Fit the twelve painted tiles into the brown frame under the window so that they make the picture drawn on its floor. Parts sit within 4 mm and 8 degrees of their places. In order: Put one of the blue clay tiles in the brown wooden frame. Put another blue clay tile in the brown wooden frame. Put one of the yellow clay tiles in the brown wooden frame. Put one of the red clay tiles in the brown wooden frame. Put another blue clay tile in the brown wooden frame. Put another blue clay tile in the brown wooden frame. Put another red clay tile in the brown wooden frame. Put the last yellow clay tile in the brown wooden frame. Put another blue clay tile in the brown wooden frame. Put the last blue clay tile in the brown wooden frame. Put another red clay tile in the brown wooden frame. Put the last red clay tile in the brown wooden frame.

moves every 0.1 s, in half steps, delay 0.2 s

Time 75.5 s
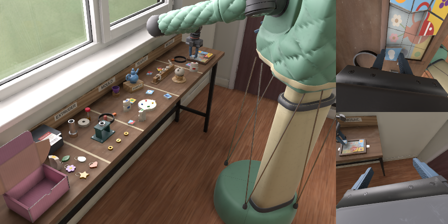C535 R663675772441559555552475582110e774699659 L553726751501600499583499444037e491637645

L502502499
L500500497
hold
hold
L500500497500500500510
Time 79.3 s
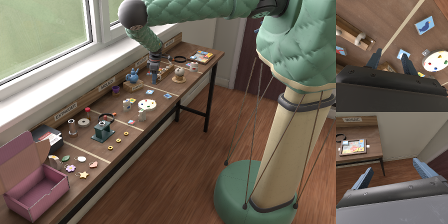C535 R663675771441559555552475582110e774699660 L486720638500600501489501401056e472588538

L487516470500506500500
L494506485
L498500494
hold
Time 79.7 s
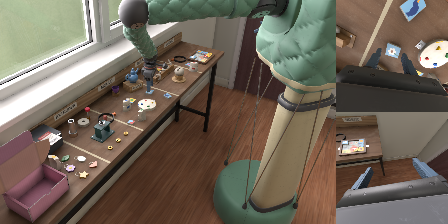C535 R663675771441559555552475582110e774699660 L482725630501600500483500401056e473586535

hold
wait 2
L504496499
L506496501
hold
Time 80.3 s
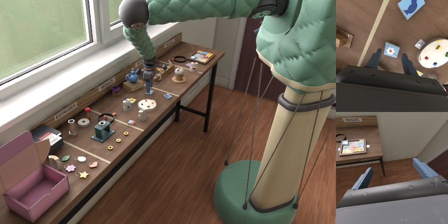C535 R663675771441559555552475582110e774699660 L482725630501600500483500401056e473586535

hold
hold
L504506499
L504516499500500503500
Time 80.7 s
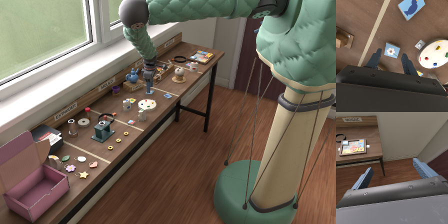C535 R663675771441559555552475582110e774699660 L482725630501600500483500401056e473586536

L503520498
L502516499
L502508499
hold
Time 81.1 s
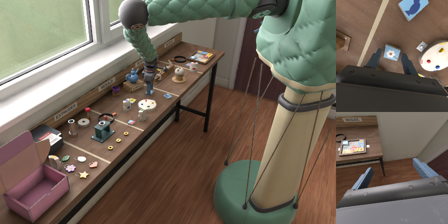C535 R663675772441559555552475582110e774699660 L482729630499600500483500401056e472589538

hold
L503496500500500500482
hold
hold
hold
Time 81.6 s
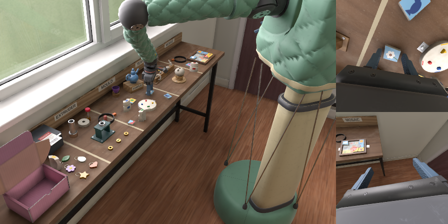C535 R663675771441559555552475582110e774699660 L482730630499600500483500401056e472589538

hold
L503498498500500500494
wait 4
L503492500
L504484502
L512470516498496501500
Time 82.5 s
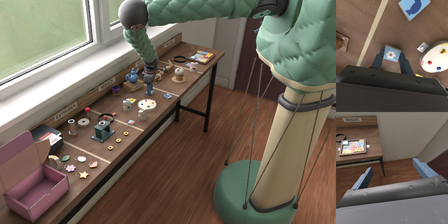C535 R663675771441559555552475582110e774699660 L482730630500600500483500401041e472589538

L523460533498492501500
L531452551498490504500
L541446564498488504500
L545444576498484504500
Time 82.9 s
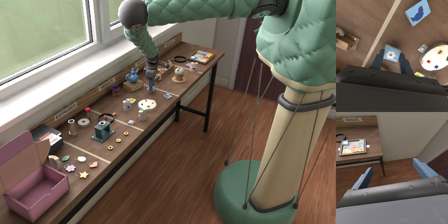C535 R663675771441559555552475582110e774699660 L486722636499600499488498401041e472589539

L550446583497480502500
L553452590498480501500e481532572
L553460593500478503500
L552466599500476503500
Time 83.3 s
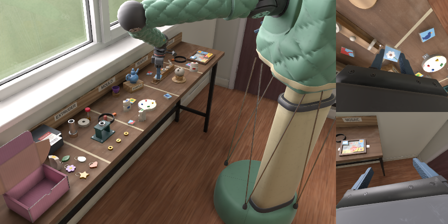C535 R663675772441559555552475582110e774699660 L495713651497600497500496400041e470593546

L555476596501476502500
L555482599503474500500
L555488599503472500500
L555496596503472500500e500544606
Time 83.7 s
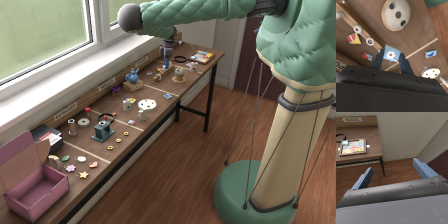C535 R663675772441559555552475582110e774699660 L508707675496600496520497402041e466604568

L558502599504472499500e504542612
L559506598504472499500
L559508598504470499500
L560510595506470498500
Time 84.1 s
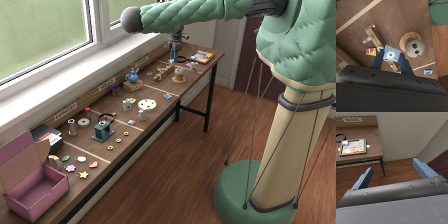C535 R663675772441559555552475582110e774699660 L518707693497600497538499407041e467610585

L561514597506470498500
L558514594503472498500
L561516597503472498500
L561518597504472499500e540540603
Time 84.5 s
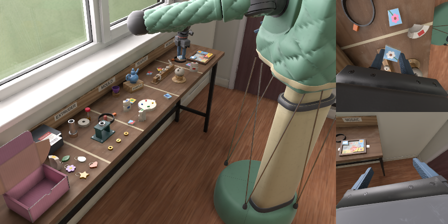C535 R663675772441559555552475582110e774699660 L530710714499600500557500418041e471620605

L560518595504472499500e544538602
L560516595503474498500e549536601
L558520594502476499500
L558518594500476500500
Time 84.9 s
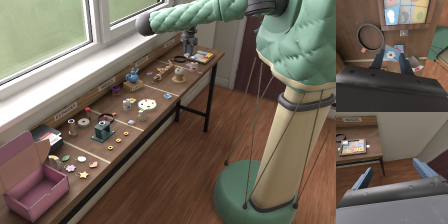C535 R663675772441559555552475582110e774699659 L543715735501600502573500431041e479628626

L557520592498478501500
L552518586498482501500
L546516578500486503500
L536512561500488503500
